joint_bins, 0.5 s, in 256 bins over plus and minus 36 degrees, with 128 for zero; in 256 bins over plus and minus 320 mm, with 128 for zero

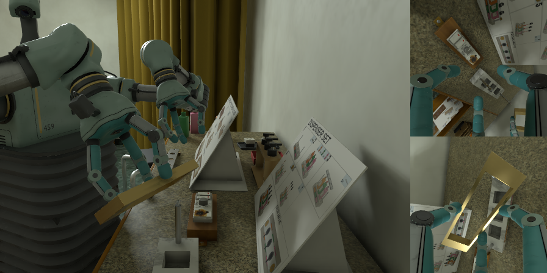R joints 93 51 -72 108 -153 111 21, 604 -299 246, 63 -9 -77, -77 4 -64, 65, tips 0 -39 147, 32 27 149, -32 27 149. L joints 84 22 -57 119 122 -139 -29, 500 43 227, 48 -19 -86, 87 26 42, 67, tips 0 42 147, 36 -21 146, -36 -21 146. Torso joints 288. Base. Camera 851 -658 430, -38 89 -25, 92 39 1

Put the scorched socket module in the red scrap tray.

128 128 128 128 128 128 128 90 128 128 128 128 128 128 128 128 128 118 116 125 96 128 126 44 121 128 128 128 128 128 128 128 128 128 128 128 128 128
